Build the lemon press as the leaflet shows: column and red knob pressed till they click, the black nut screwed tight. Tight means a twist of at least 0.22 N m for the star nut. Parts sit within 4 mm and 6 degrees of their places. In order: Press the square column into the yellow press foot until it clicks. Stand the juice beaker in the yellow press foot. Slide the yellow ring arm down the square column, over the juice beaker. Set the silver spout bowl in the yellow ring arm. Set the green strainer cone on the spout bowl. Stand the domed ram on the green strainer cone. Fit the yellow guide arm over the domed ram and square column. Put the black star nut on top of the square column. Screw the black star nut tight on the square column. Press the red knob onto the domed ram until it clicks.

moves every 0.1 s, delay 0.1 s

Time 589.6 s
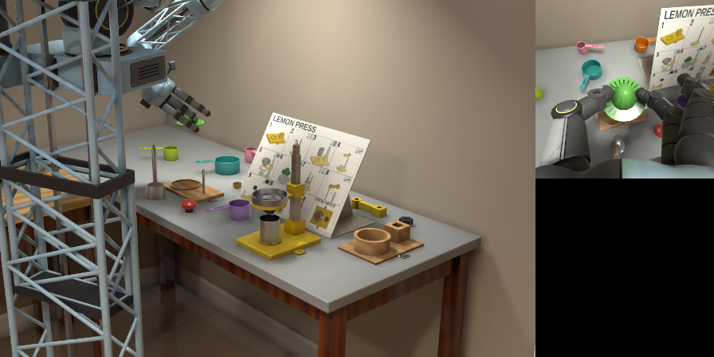C519 R443645838570565529540499408037t500469675i530594676m500529678r470594676e482529802

R535487459499517500500
R535489458499517500500
R533493456499516500500e515483477
R531496455500515499500e510478481
R530498455500515499500e514484478
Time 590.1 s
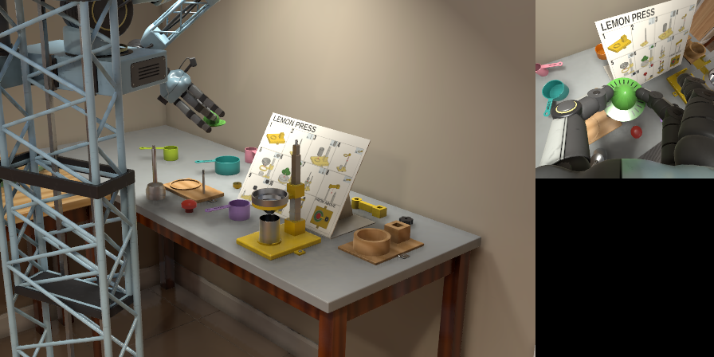C519 R462640813576565506510498400037t500469675i530594676m500529678r470594676e490514788

R530499454499515500500
R531501453499516500500
R530502453500515500500e523498466
R528504454500515500500e523501465
R526507453500515500500e522504466
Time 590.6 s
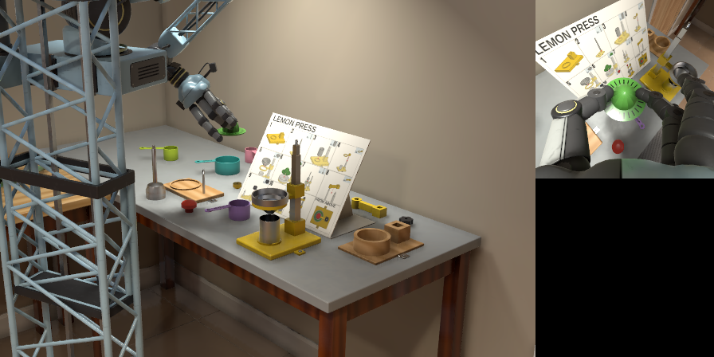C519 R476640789575565488485499401037t500469675i530594676m500529678r470594676e499511775

R525511452499515500500e520507467
R523514453499514500500e519510467
R522516453500514499500
R522518453500514500500
R521519453500514500500
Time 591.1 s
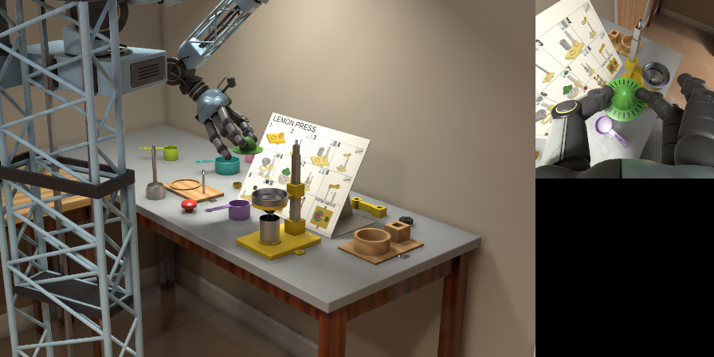C519 R489647763569565468460499409037t500469675i530594676m500529678r470594676e510515757

R520519454500514500500e517513461
R519520455500514500500
R518521457500513500500
R516519463500511500500
R512517470500509500500
